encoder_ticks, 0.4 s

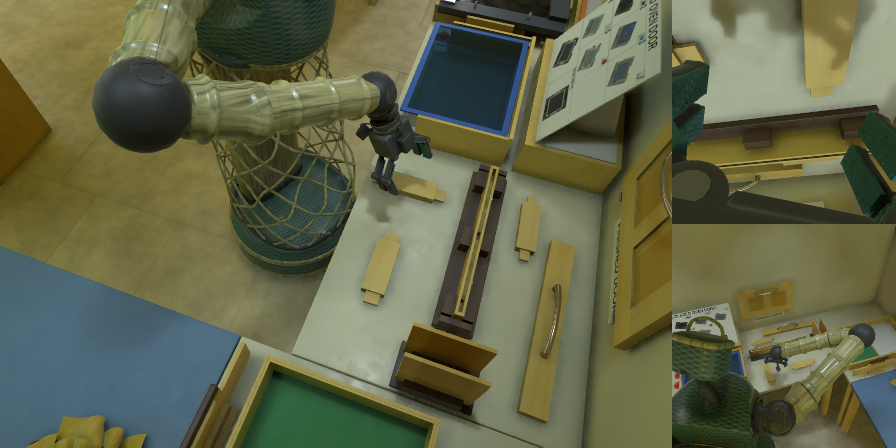R joints 106 42 51 134 53 55 -76, 585 -92 131, 37 17 -92, -4 99 16, 112. Torso joints 796. Camera 952 -695 1003, -37 38 -85, 71 70 0
3256,2530,2633,3569,2646,2671,1181,112,796

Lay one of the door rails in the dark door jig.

3237,2474,2613,3570,2605,2675,1123,112,795
